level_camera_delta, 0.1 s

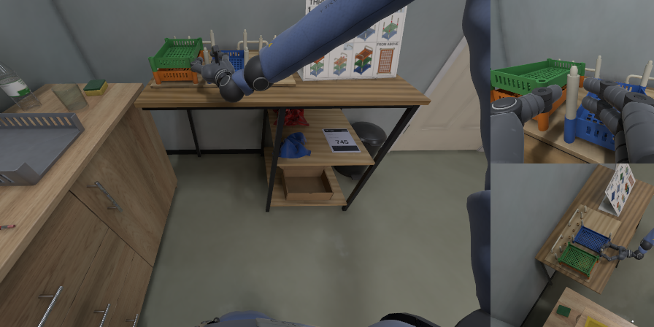R -144 274 804, -40 1 92, 92 0 40, 29, tips 0 -26 176, 15 25 178, -15 26 178. Base. Camera 380, 0 72 69, 100 0 0

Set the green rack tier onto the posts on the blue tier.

R507497486500500500501t500500500i500499500m500500500 B500500500
